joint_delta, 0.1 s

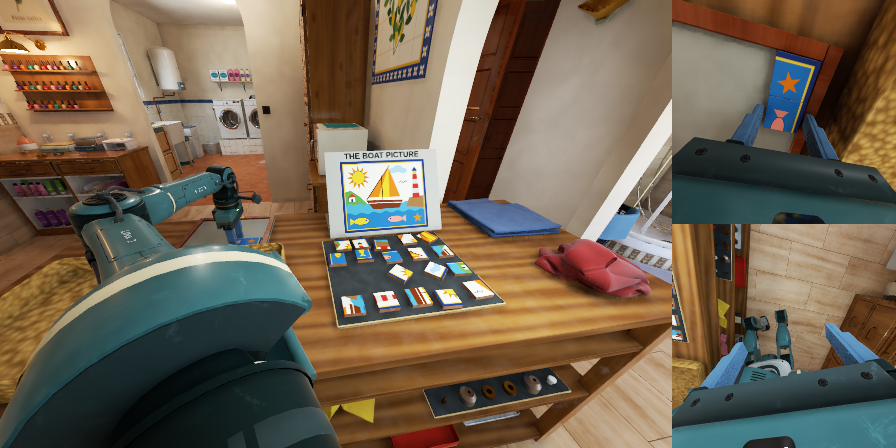R joints 161 36 -125 90 -37 107 -137, 357 -214 398, 0 0 -100, 0 -100 0, 110. L joints 89 112 -94 64 -88 86 -75, 139 759 32, 0 0 -100, -46 -89 0, 55. Torso joints 348. Base. Head 57 30. Camera 79 76 441, 47 73 -50, 84 -55 0

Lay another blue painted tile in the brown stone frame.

L486501549517489534500500 B500500500
